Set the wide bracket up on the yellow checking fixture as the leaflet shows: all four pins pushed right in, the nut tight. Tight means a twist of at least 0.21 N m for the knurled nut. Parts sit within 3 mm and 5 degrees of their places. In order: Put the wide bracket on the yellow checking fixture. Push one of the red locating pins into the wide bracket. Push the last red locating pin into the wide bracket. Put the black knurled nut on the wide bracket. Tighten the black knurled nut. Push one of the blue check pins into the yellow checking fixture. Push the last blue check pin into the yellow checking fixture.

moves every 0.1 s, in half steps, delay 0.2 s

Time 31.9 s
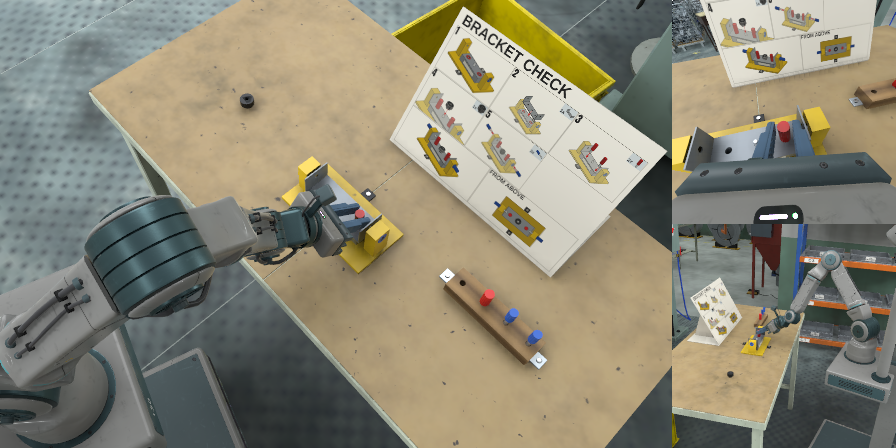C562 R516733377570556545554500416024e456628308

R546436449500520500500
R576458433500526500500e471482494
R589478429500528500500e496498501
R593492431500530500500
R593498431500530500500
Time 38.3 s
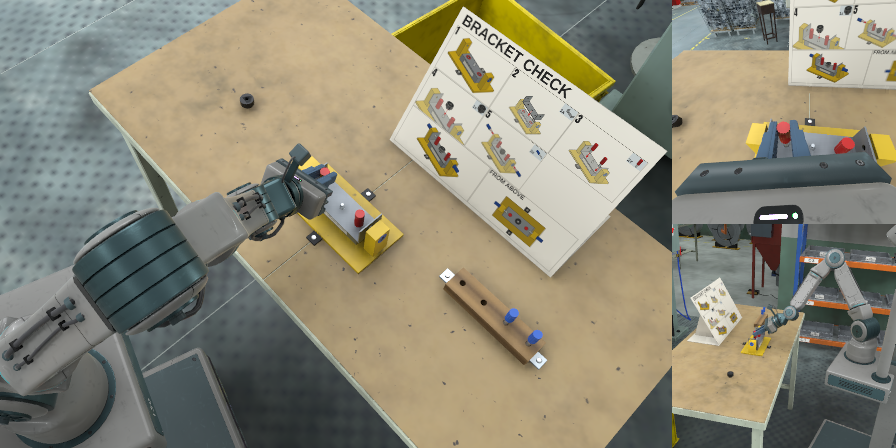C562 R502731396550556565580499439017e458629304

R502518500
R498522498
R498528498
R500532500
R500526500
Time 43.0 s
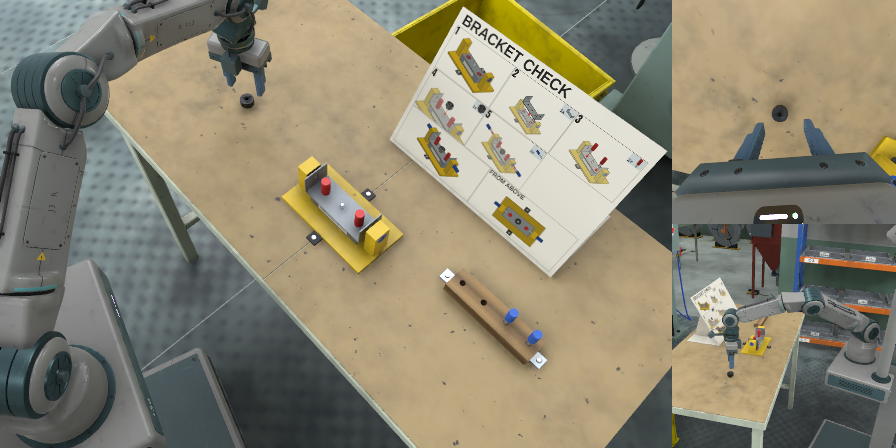C562 R459742455500600499593500463056e412660383

hold
hold
hold
hold
hold
R498508498
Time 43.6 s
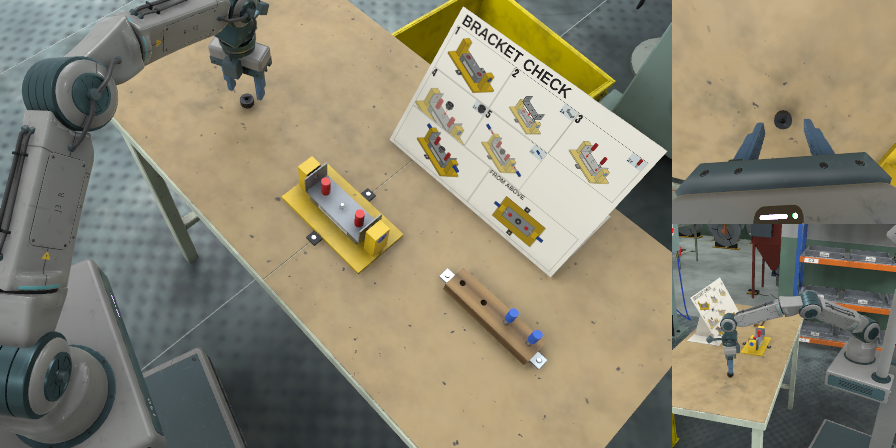C562 R459743455500600500593500463056e413661383

R498518498
R496530499
R498534500
R498530500
R500520500
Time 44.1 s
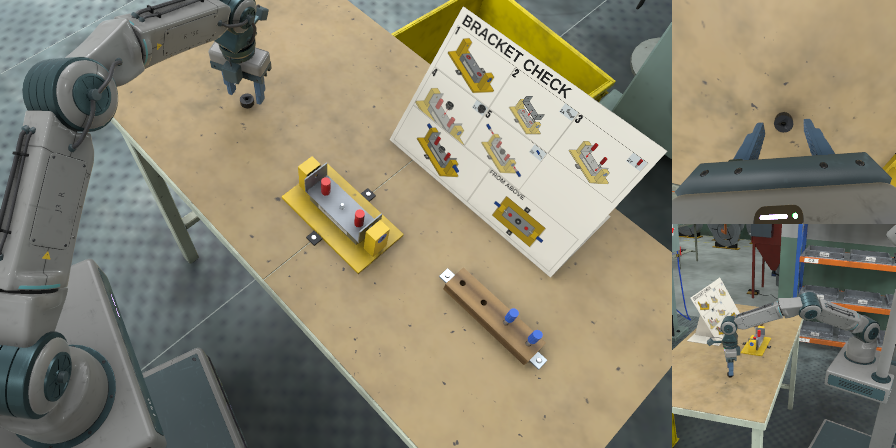C562 R458749455500600500593500463056e412663384

R500510498
hold
hold
R500500500500500500460
R502500500500500500460
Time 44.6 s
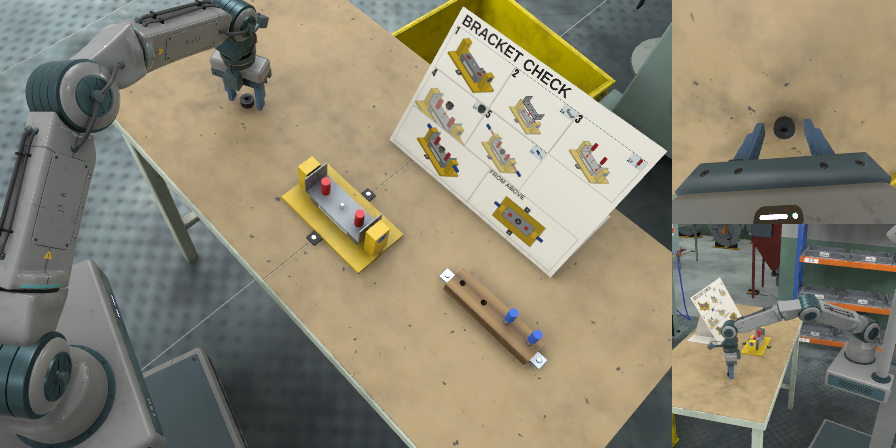C562 R458751455500600500593500463056e412664385

R502500500500500500460
R500498500500500500471
hold
hold
hold
R500482500
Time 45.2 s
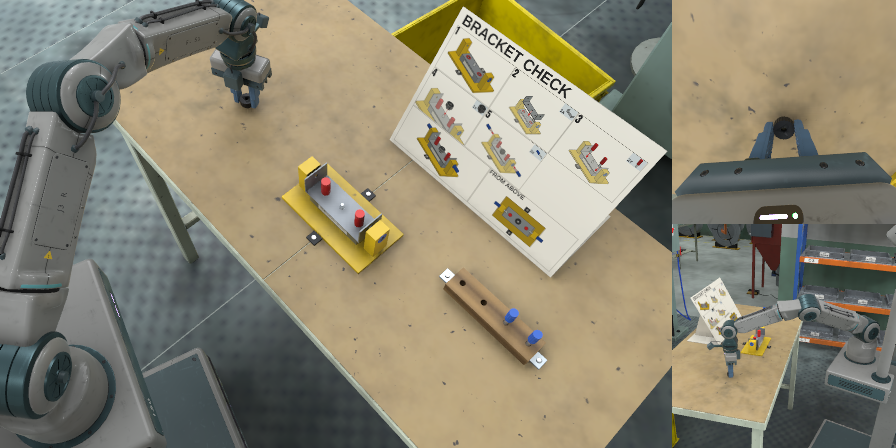C562 R458751455500600500593500463029e412664385

R502462498
R503430495500498500500
R509410489500496500500
R521398473500490500500
R534404453500484502500
R551428430500476502500
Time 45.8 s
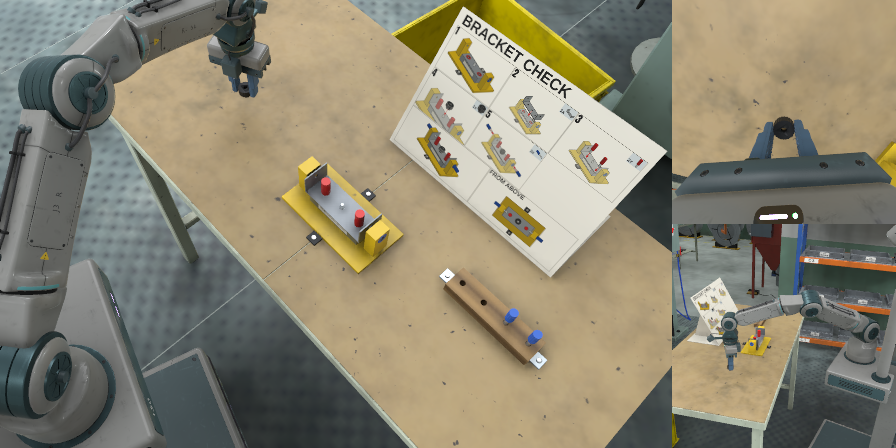C562 R460734452500600500594500466029e412656380

R563456417498470500500
R568480408498466500500
R570492406500464500500
R572498403500464500500
R572498403500464500500
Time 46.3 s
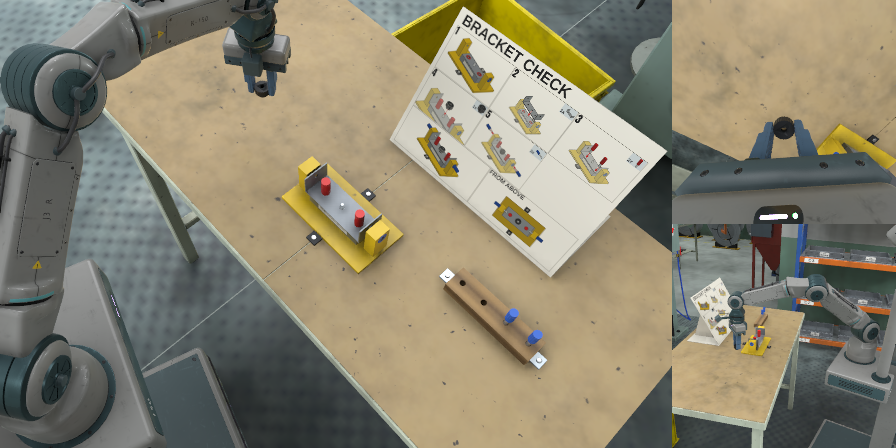C562 R473724435499600500599501488029e418641369

R572498403500466500500
R572496403500466500500
R570498404500464498500
R570500406500464498500
R568504408500466500500
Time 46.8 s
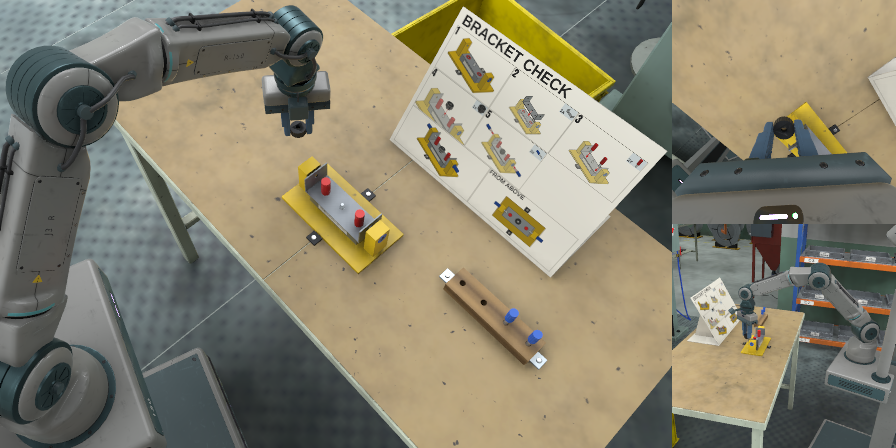C562 R493723408500600500598500522029e427634358

R565512412500470500500
R552530426500474500500
R541546444500480500500
R524550468500488500500
R511540488500488500500
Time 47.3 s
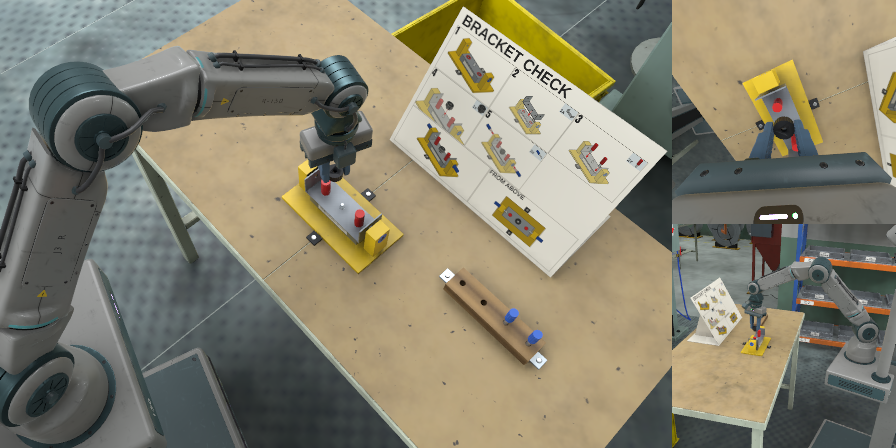C562 R507727389499600500590500544029e437633350

R500522498500454498500
R498506500500412498500
R500498500500388500500
R500498500500382500500
R500500500500382500500e517496477
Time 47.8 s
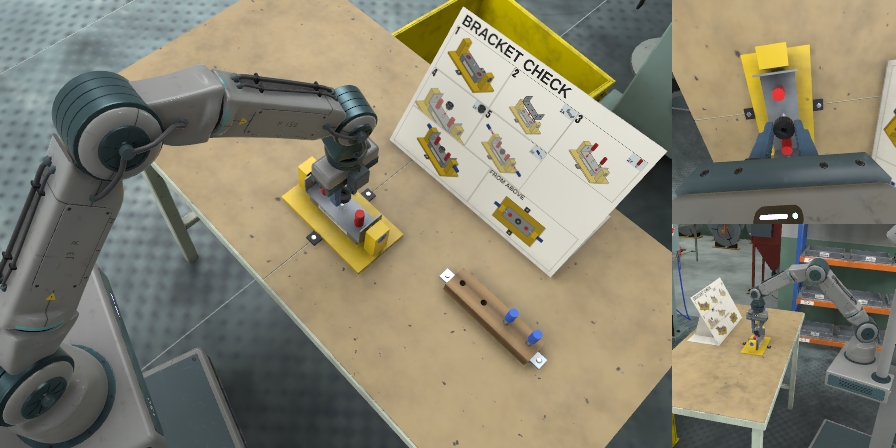C562 R509734386500600500555500584029e442633347

R500498500500382500500
R500498500500382500500
R500498500500382500500
R500498500500382500500
R500498500500382500500
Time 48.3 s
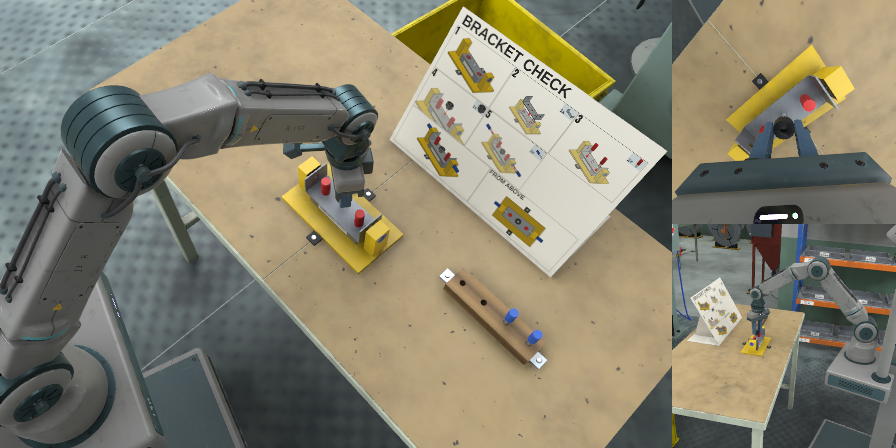C562 R509734386500600500457500590029e446633341

R500500500500382500500
R500500500500382500500
R500500500502382500500
R500498500502382500500
R500500500500382500500
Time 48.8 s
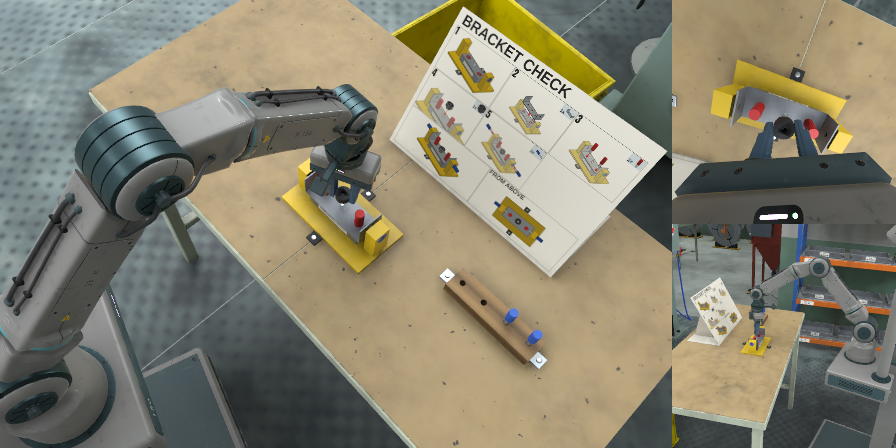C562 R509734386500600500400500509029e452633334

R498500500500382500500
R498500500500382500500
R500498498500382500500
R500498500500382500500
R500500500502382500500
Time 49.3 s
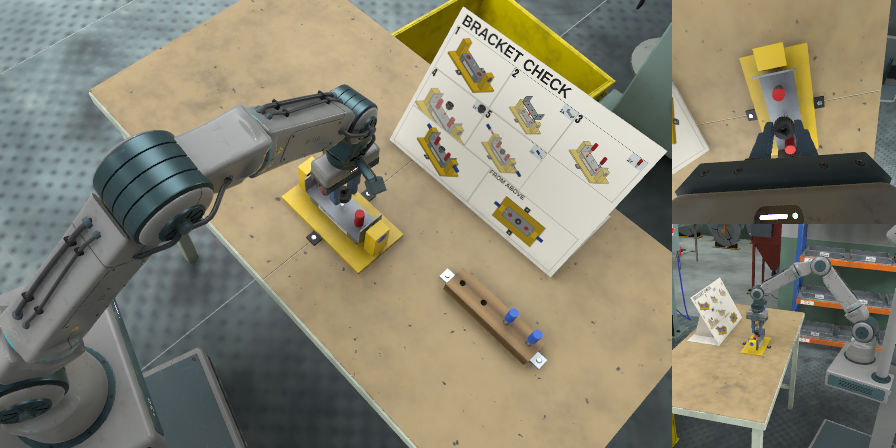C562 R509734386500600500433500426029e457635328

R500500500502382500500
R500500500500388500500
R500498500500426500500
R500500500
hold
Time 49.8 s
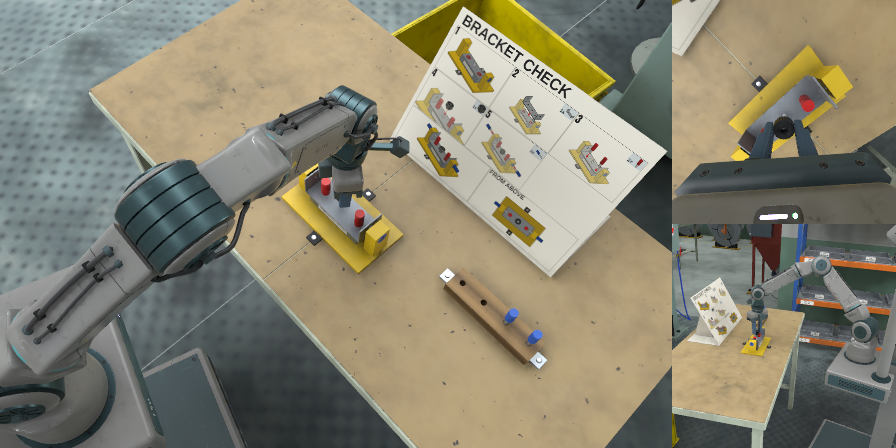C562 R509734386499600500525500403029e463637322

R500500500500500500500
hold
R498506500
R496516501500500498500
R496524501
R498524500
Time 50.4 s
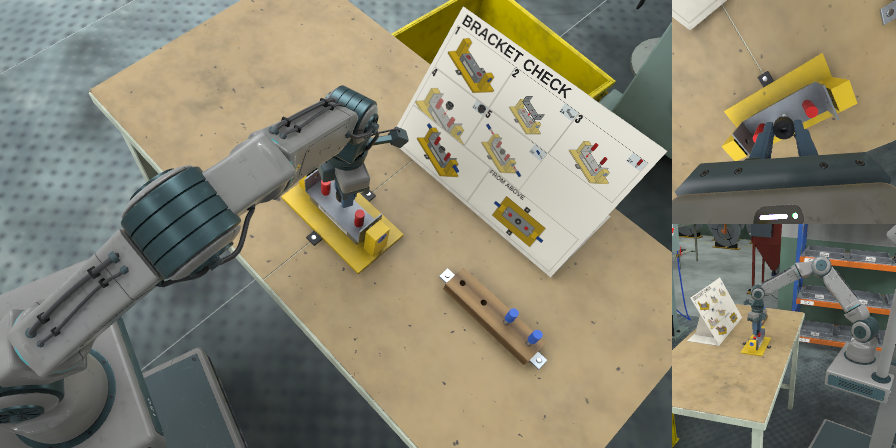C562 R509735386499600500531500405029e463638322

R500522498
R500520498
R500516500
R500508500
hold
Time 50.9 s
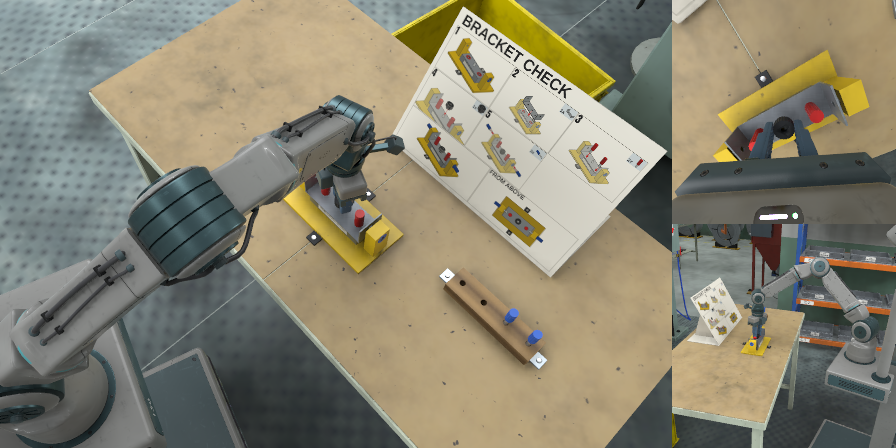C562 R508741386500600499531499405029e464640323

hold
R500504500502544500500
R500504500502590500500
R500504500500616500500
R500504500500618500500
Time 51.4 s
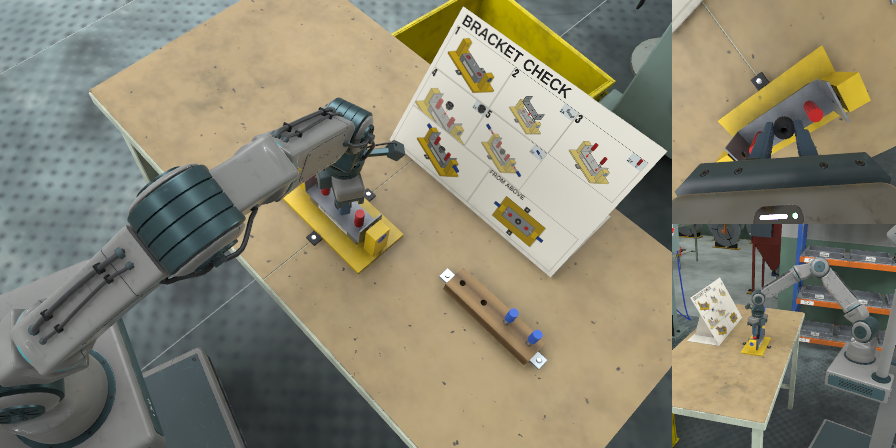C562 R508741386500600500493500400029e463639325

R500504500500620500500
R500504500500620500500
R500504500500620500500
R500504500502620500500
R500504500502618500500
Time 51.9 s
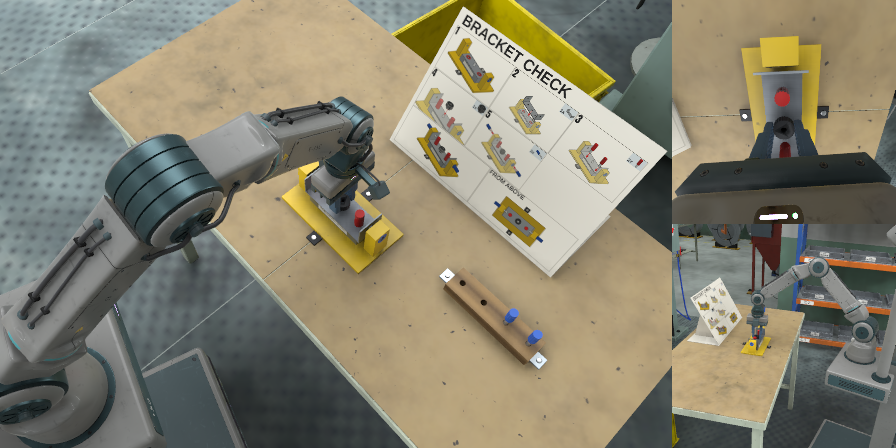C562 R508741386500600500411500454029e457636332

R500504498500618500500
R498504498500620500500
R498504498500620500500
R498504498500620502500
R498504498500618502500
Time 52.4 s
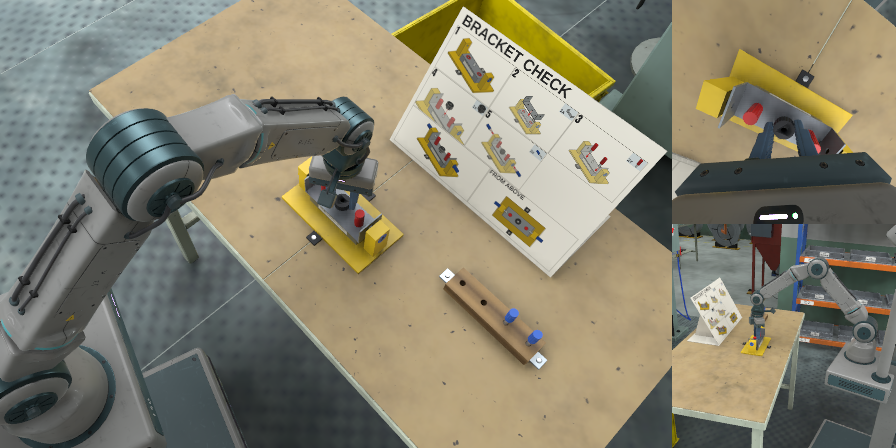C562 R509741386501600500410501543029e451635339

R498504498500618502500
R498504498500620502500
R498504498500620500500e475506536
R498504498502620500500
R498504498502618500500
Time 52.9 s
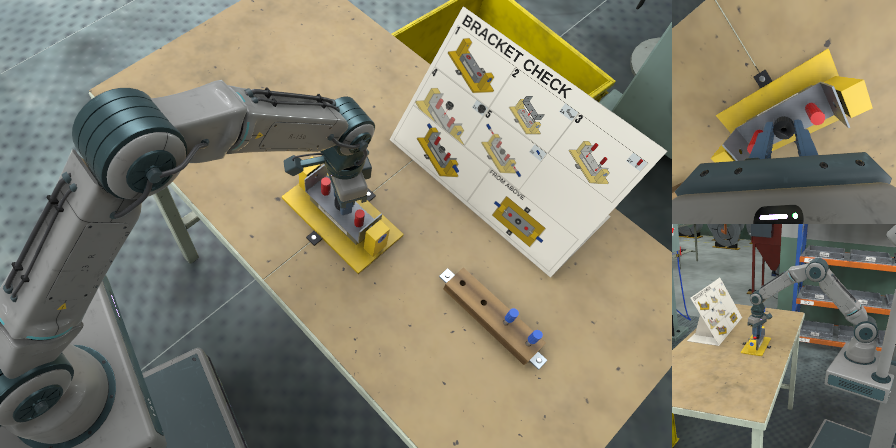C562 R509741386501600499500501600029e445635346

R498504500502618502500
R498504500500620502500
R498506500500620502500
R498506500500620500500
R498506500500618500500
